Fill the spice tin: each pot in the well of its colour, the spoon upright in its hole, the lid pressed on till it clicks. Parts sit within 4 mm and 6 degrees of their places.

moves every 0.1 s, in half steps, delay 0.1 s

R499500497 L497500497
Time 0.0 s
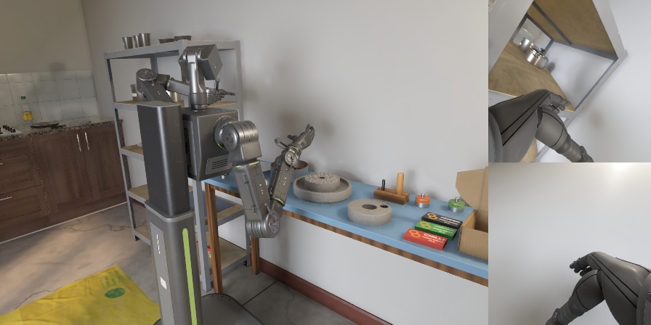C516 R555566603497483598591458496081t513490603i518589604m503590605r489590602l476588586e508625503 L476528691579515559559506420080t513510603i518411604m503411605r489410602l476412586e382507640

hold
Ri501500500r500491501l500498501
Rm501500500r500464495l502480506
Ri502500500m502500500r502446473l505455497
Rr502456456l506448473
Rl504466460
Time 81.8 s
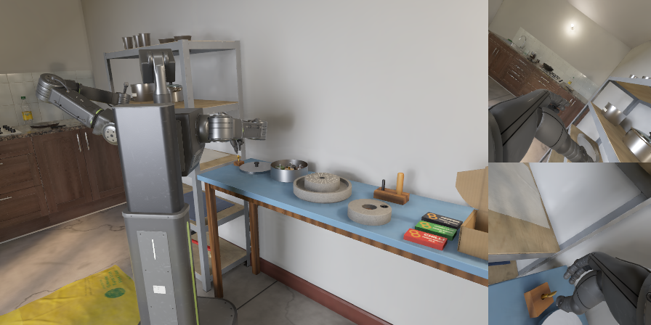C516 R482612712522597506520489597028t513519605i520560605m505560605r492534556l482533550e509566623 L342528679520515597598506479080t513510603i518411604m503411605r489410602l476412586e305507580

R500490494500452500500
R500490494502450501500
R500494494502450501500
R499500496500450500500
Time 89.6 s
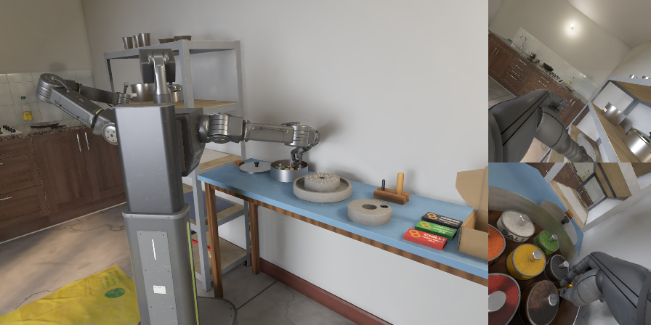C516 R562622664512598518436494576000t513532604i520544606m505545605r491535547l482535543e547564573 L342528679520515597598506479080t513510603i518411604m503411605r489410602l476412586e305508580

R496492499t500499500i500502500m500502500
R496478499t500499500i500503500m500503500
R497462497t500498500i500504500m500503500
R497452497t500492500i500511500m500508500r500500502l500498502
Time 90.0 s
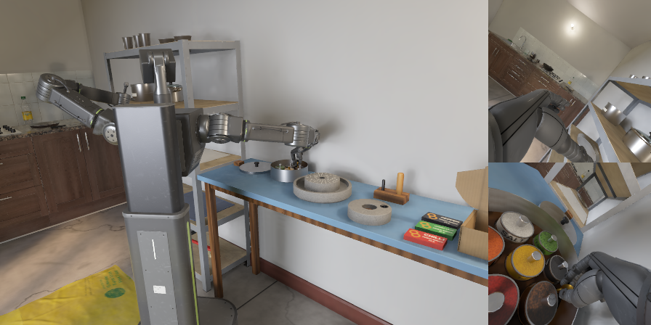C516 R562621665512598518435494576004t513530604i520546606m505547605r491535547l482535543e547563573 L342528679520515597598506479080t513510603i518411604m503411605r489410602l476412586e305508580

R497452497t500489500i500513500m500511500r500499503l500499502
R497464497t500491500m500510500r500498504l501498505
R498474499r500499505l500500503
Rl500500502
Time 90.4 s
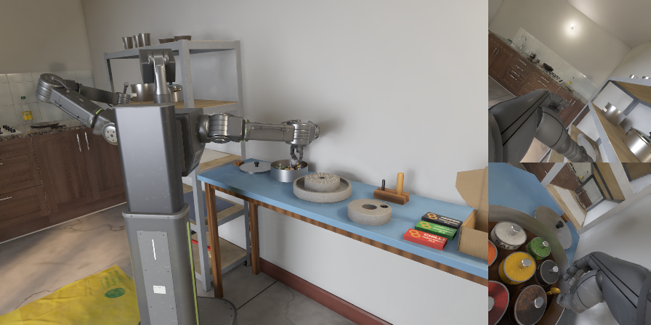C516 R562614664513598518436494576025t513521605i520558606m505557605r491534550l482534545e547561571 L342528679520515597598506479080t513510603i518411604m503411605r489410602l476412586e305508580

R497494497r500500503l500500501
Rl500500501
Rr500500502l500500501
Rl500500501
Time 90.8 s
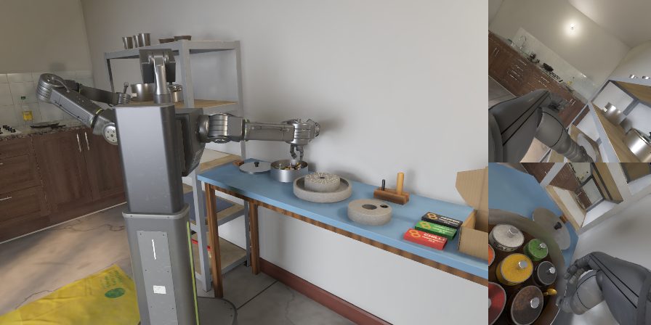C516 R562612664513598518436494576028t513519604i520560606m505560605r491534554l482534548e547561571 L342528679520515597598506479080t513510603i518411604m503411605r489410602l476412586e305508580

hold
hold
Rl501500501
hold
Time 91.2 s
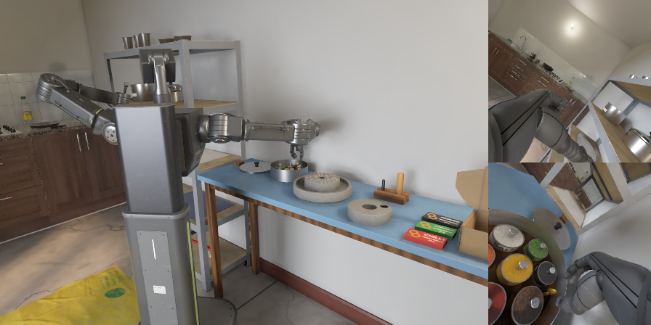C516 R562612664512598518436494576029t513519604i520560606m505560605r491534555l481534549e547561571 L342528679520515597598506479080t513510603i518411604m503411605r489410602l476412586e305508580

R494496500502502501500t500496500i500504500m500505500
R489492503501506503500t500491500i500509500m500509500l500499501
R474486509505514506500t500492500
R455480517505522510500
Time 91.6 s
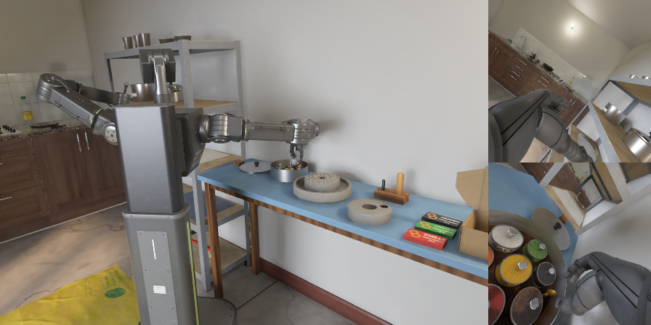C516 R562611665512598518437493577040t512514605i520565606m505566606r491534556l482533550e548560570 L342528679520515597598506479080t513510603i518411604m503411605r489410602l476412586e305508580

R430478529508530513500
R406478540510534516500
R386484548510534516500
R376488554510532514500
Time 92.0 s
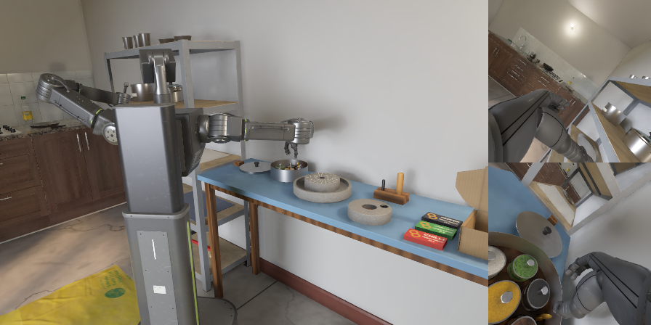C516 R553609669509598520448488585046t512510605i520568606m505569605r491534556l482533550e548559569 L342528679519515597598506479080t513510603i518411604m503411605r489410602l476412586e305508580

R371494556510530514500e492504537
R369498556510530514500
R372504554510532516500
R374510553510534516500
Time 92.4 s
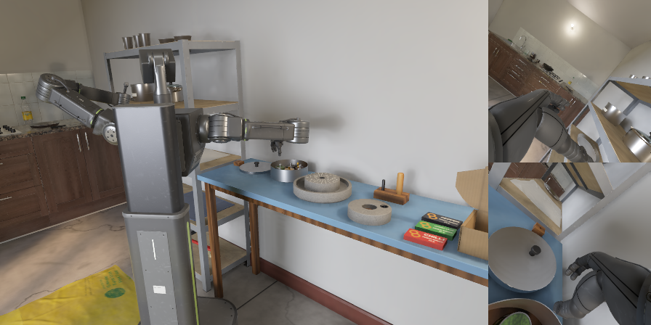C516 R534607678506597523465480592046t512510605i520569606m505569605r491534556l482533550e547560573 L342528679519515597598506479080t513510603i518411604m503411605r489410602l476412586e305508580

R386518548511536518500
R406528540512536516500
R428536530512534516500
R450542518509528511500
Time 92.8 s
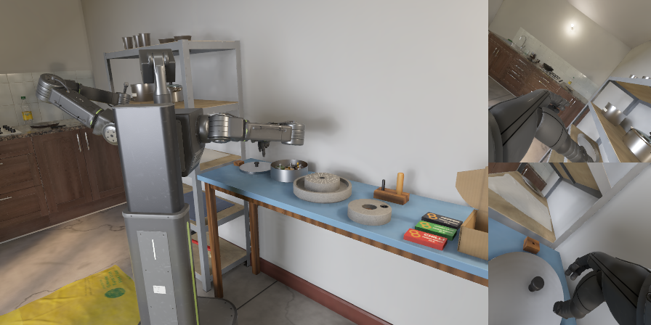C516 R515610686502596527485473595046t512510605i520569606m505569605r491534556l482533550e544565582 L342528679519515597598506479080t513510603i518411604m503411605r489410602l476412586e305508580

R467538511508522509500
R482530505505514506500
R489520501
hold
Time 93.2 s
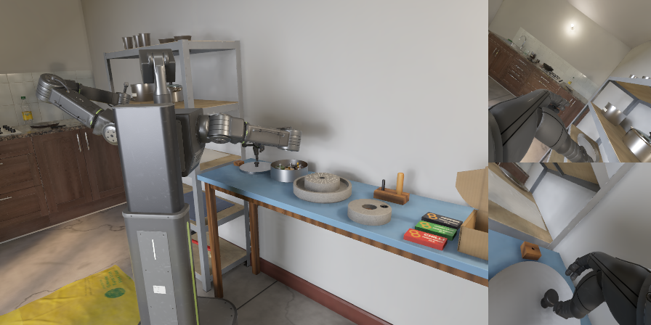C516 R509616689501595531500469595046t512510605i520569606m505569605r491534556l482533550e541571585 L342528679520515597598506479080t513510603i518411604m503411605r489410602l476412586e305508580

hold
hold
hold
R499514497t500506500i500495500m500495500
R499528497
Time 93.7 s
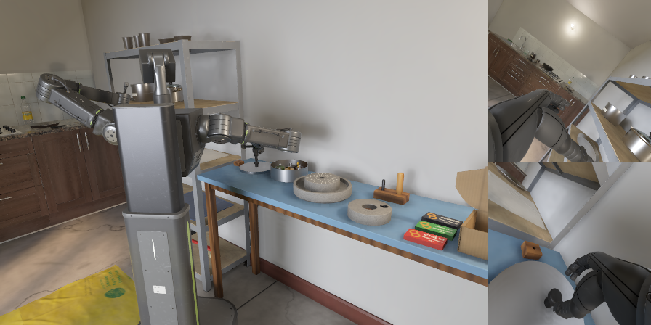C516 R509617689500595531501469595046t512510605i520569606m505569605r491534556l482533550e541572585 L342528679520515597598506479080t513510603i518411604m503411605r489410602l476412586e305508580

R499540497t500506500m500495500
R499546497t500505500i500494500m500495500
R499538497t500504500i500493500m500495500
R497528497t500504500i500493500m500494500
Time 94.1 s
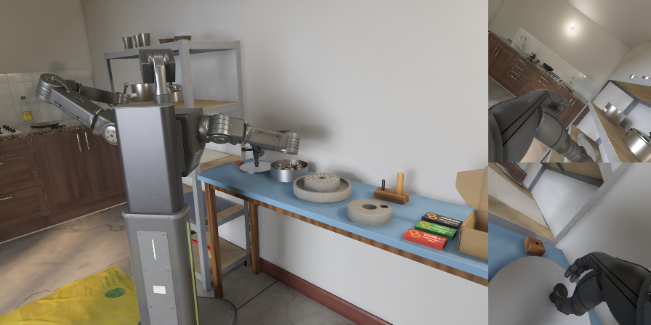C516 R509622689500595531501468595034t513517605i520563606m505563606r491534556l482533550e540574585 L342528679520515597598506479080t513510603i518411604m503411605r489410602l476412586e305508580

R499516497t500504500i500493500m500494500
Rt500504500i500493500m500494500
Rt500505500i500498499m500494500
Rt500505500m500494500
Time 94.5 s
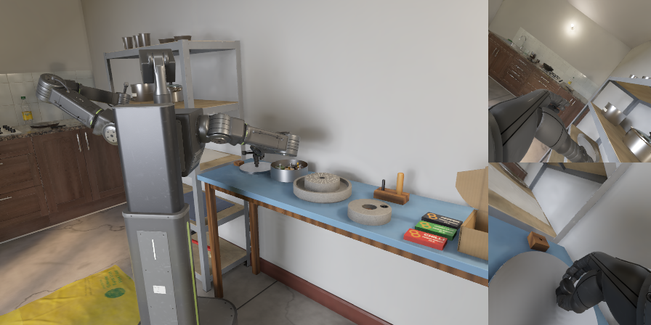C516 R509626689500595532501468595022t513521605i520555606m505556606r491534556l482533550e539576586 L342528679520515597598506479080t513510603i518411604m503411605r489410602l476412586e305508580

Rt500506498i499494498m500497498
Rt501517495i498487497m500492496r500500498l501500498
Rt503526489i498483495m499487493
Rt503529488i498483494m499487493r500500497
R496500499502500501500i497483494m499486494l501500498
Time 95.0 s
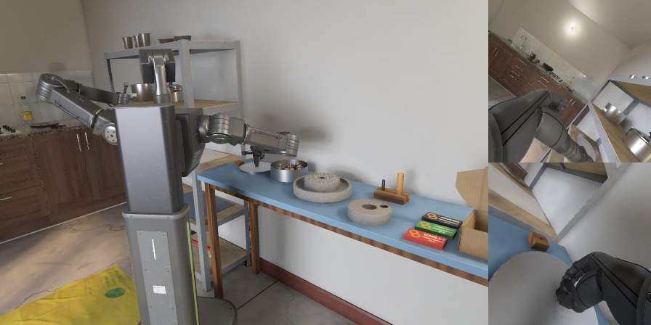C516 R509626689500595531501469595017t513524604i520553606m505553605r491534554l482533549e539576585 L342528679520515597598506479080t513510603i518411604m503411605r489410602l476412586e305508580

Rr500500498
R496496499r500500498l500500498
R497492497i498482493r500500498l500500498
R499474497
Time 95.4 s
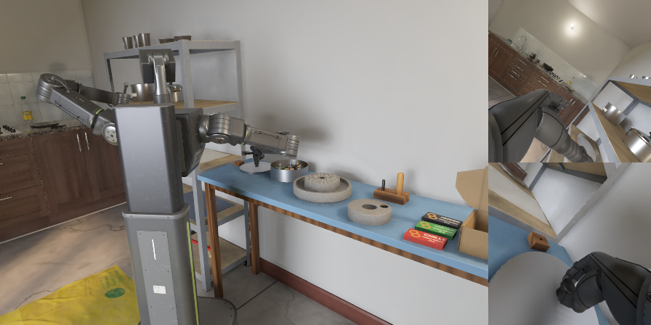C516 R509626689500595532501468595017t512524604i519553606m505553605r492534551l482533546e539576585 L342528679520515597598506479080t513510603i518411604m503411605r489410602l476412586e305508580

R499452497500502500500t504528488r500500498l500500498
R499420497500506500500
R499392496500512500500e511456504
R507374485501516498500m500486493r500501498l500501499e516448497
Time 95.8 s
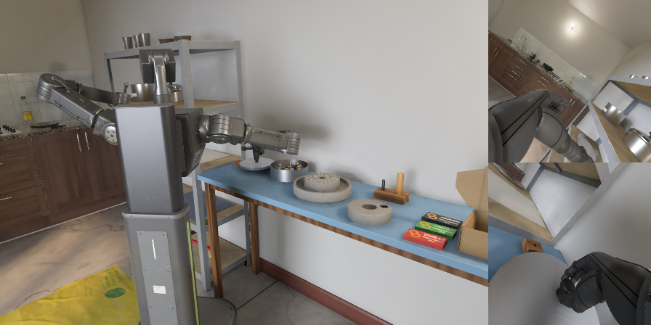C516 R509618689500595532503468595016t512524604i522552606m505553605r492533550l482533545e540574585 L342528679520515597598506479080t513510603i518411604m503411605r489410602l476412586e305508580

R522372471501520498500
R548398446501520498500
R574428425500520500500
R592462407500520500500
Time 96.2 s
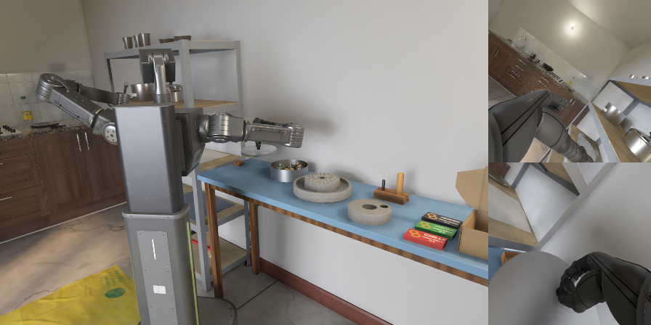C516 R514599684504595532512467594016t512524604i522552606m507553605r492534548l482534544e543566582 L342528679520515597598506479080t513510603i518411604m503411605r489410602l476412586e305507580

R601482399500520500500
R604496396500520500500t506528488r500501499l500501499
R604500394500518500500
R604502396500516500500
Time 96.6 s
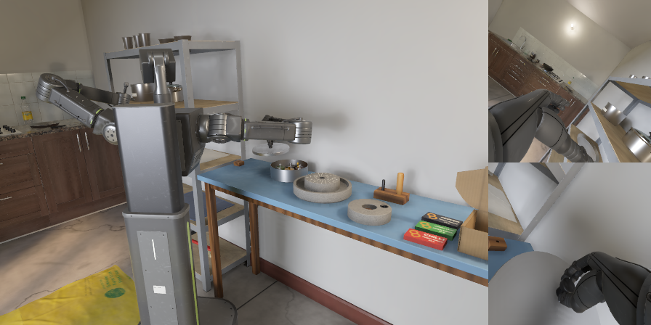C516 R530596669508594532523467592016t512524604i522552606m507553605r492535548l482534543e549558565 L342528679520515597598506479080t513510603i518411604m503411605r489410602l476412586e305507580

R598504401500514500500
R580508418500514500500
R560514437498512499500
R535516461498510499500
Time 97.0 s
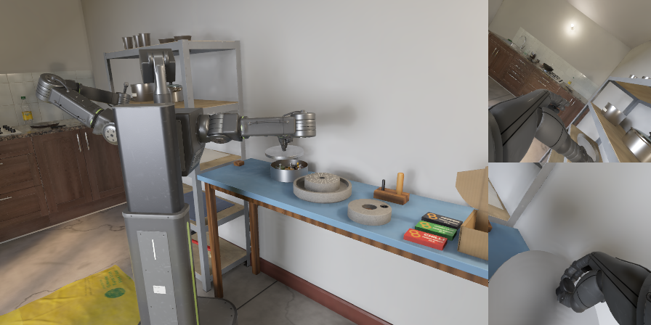C516 R545596655510594532530467589016t513524604i522552606m507553605r492535547l482535543e549549548 L342528679520515597598506479080t513510603i518411604m503411605r489410602l476412586e305507580

R520514477
R507510490500504500500
hold
R497502497
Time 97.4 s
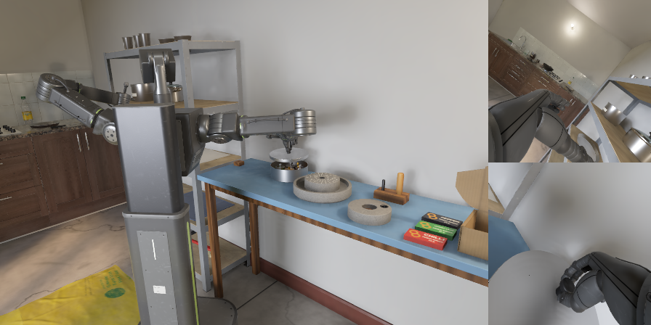C516 R549599651511595531533467589016t513524604i522552606m507553605r492535547l482535543e548547544 L342528679520515597598506479080t513510603i518411604m503411605r489410602l476412586e305507580

hold
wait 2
R498514499498500499500
R498530499496500501500t506528488i495482493m498486493r499501500
R498552499493500502500
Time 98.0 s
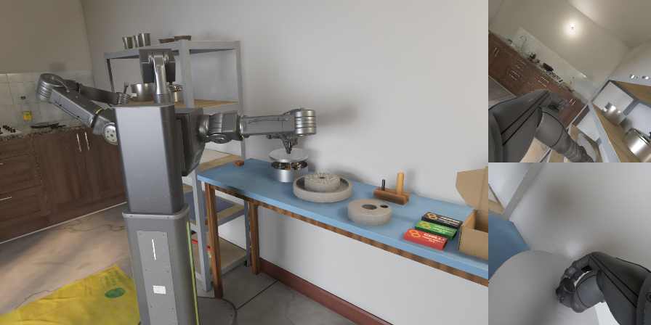C516 R549599651511595531533467588016t513524604i522552606m507553605r492535547l482535543e548547544 L342528679520515597598506479080t513510603i518411604m503411605r489410602l476412586e305507580

R498562499493500502500
R500556500
R498546499
R498532499t501528488i497482493m499488495
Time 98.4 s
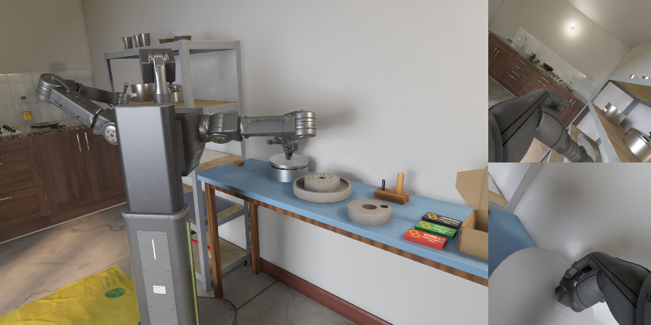C516 R550609651510596527534471590016t517524604i520553606m506552605r491536547l482535543e549550547 L342528679520515597598506479080t513510603i518411604m503411605r489410602l476412586e305507580

R497524497
hold
R497508497
Rt501526489
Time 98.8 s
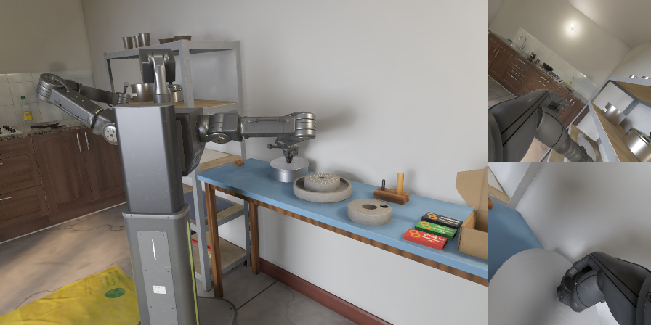C516 R550612651510596527534471590013t516526604i519553606m505551605r491536547l482535543e549550548 L342528679520515597598506479080t513510603i518411604m503411605r489410602l476412586e305507580

hold
hold
R496508499t500525489
R497514497
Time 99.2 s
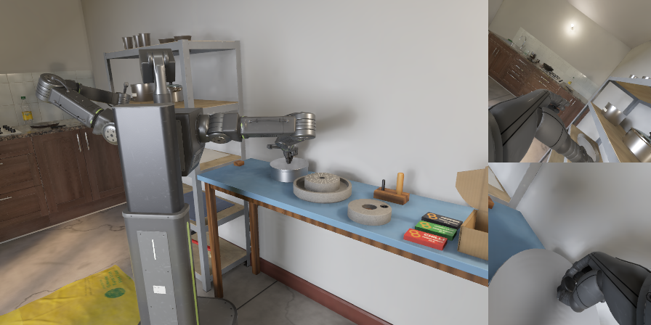C516 R549613651510596526534472590013t515526603i519553606m505551605r491536547l482535543e549551548 L342528679520515597598506479080t513510603i518411604m503411605r489410602l476412586e305507580

R497520497
R497524495
R497528495t500522491i497479491m499487493
R499532496
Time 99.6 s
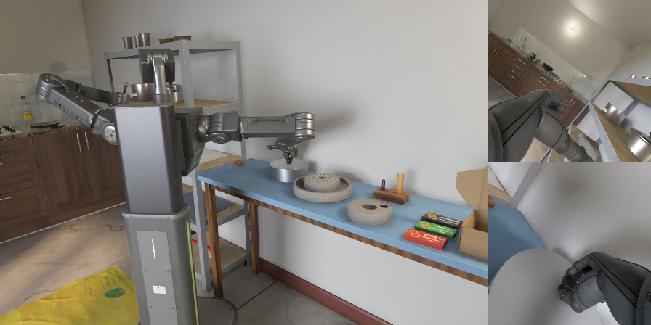C516 R549614651510596527534471590012t514530602i519556606m505553606r491536547l482535543e549551548 L341528679520515597598506479080t513510603i518411604m503411605r489410602l476412586e305507580

R499534496t502521491i499479492
R503534497
R503534497
Rt502516495i495480493
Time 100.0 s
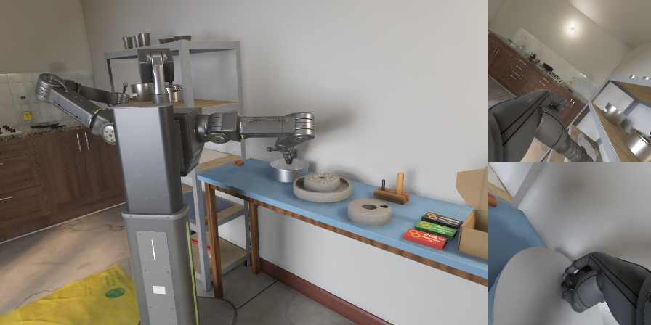C516 R549615650510596527533471590007t514535599i524554606m503554606r491536547l482535543e549551549 L341528679520515597598506479080t513510603i518411604m503411605r489410602l476412586e305507581

hold
hold
hold
R503520503
R501512503
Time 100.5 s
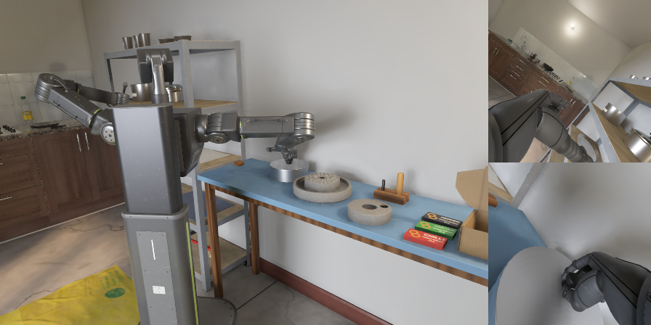C516 R548615650510596527533471590007t514536599i523555606m503555606r491536547l482535543e549551549 L341528679520515597598506479080t513510603i518411604m503411605r489410602l476412586e306507581

R501504503500502500500
R500498500
R500496500
R500492500
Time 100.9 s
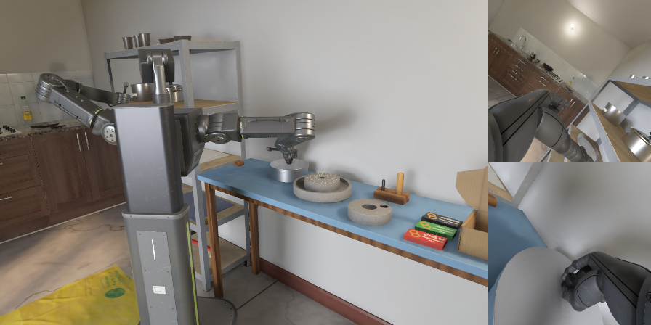C516 R549615650510596526534472590007t514535600i523554606m503554606r491536547l482535543e549551548 L342528679519515597598506479080t513510603i518411604m503411605r489410602l476412586e305507580

hold
hold
R499494497t502517493i495482494m501486493
hold
hold
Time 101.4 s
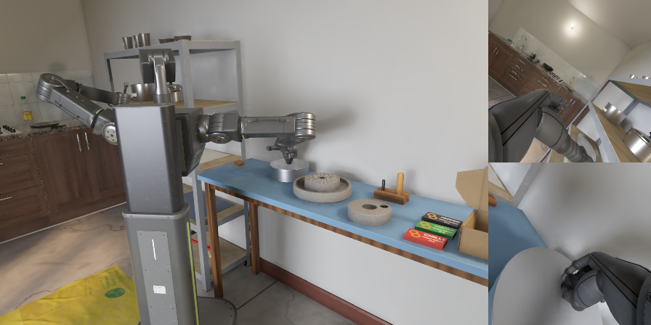C516 R549615650510596526534473590008t514534601i523554606m503554606r491536547l482535543e549551548 L342528679520515597598506479080t513510603i518411604m503411605r489410602l476412586e305507580

R499498497t501513495i495487496m501489495
R499502497t500505499i498495499m501496499
Rt500499500i500501500m500501500
R499500497
Rt500497500i500500499m500501499
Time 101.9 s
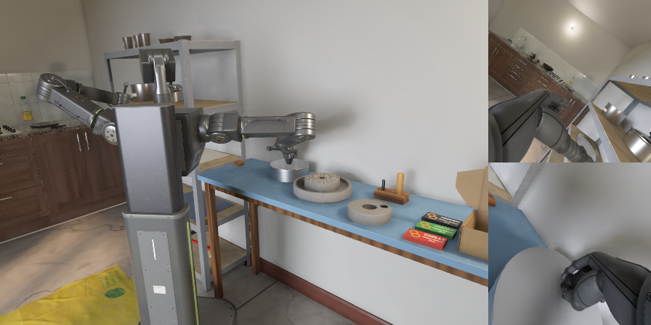C516 R549615650510596526534472590010t514534601i524556607m503556607r491536547l482535543e549551548 L342528679520515597598506479080t513510603i518411604m503411605r489410602l476412586e305507580

R498498499t500497500i499501499m500501499
Rt499492502i499505499m500505499r500499501l500500501
R498496499t499481504i499511499m501511499r500499504l501498502
R497494497t498470503i497517498m501517498r500499503l501499504
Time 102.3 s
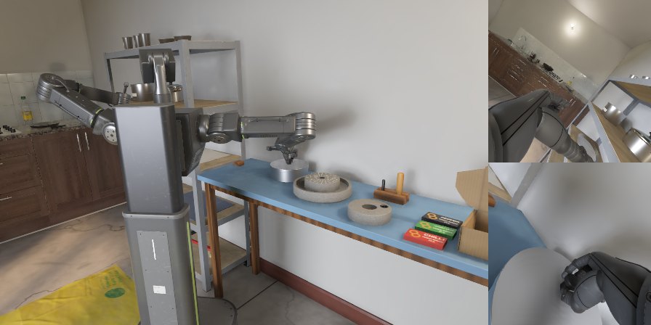C516 R549614650510596527534471590016t514530601i524559606m503558606r491536547l481535543e549551548 L342528679520515597598506479080t513510603i518411604m503411605r489410602l476412586e305507580

R497492497t499461501i497517499m502517499r501498503l500499503
R497480497t499459497i497512500m501512500r500499504l500500502
R495466494t499462495i499505501r500499504l500500501
R490444486t500470492r500501503l500500501
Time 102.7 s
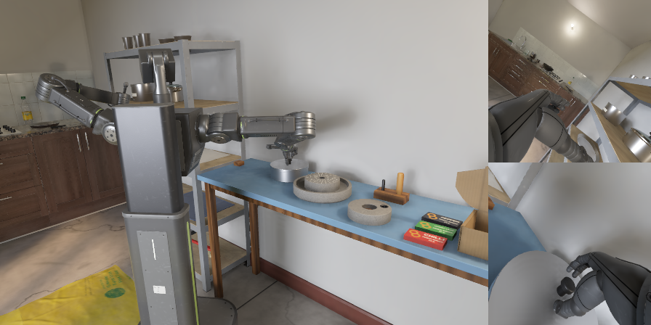C516 R549612650510596527534471589058t513506605i521578605m505577605r492534552l482533546e549550547 L341528679520515597598506479080t513510603i518411604m503411605r489410602l476412586e305507580

R479422474t500499499m501500500r500500502l500500501e496480467
R459418450t500514504l500500501e488468446
R441430427t500519505l501500501
R429448411t501513503l501500501
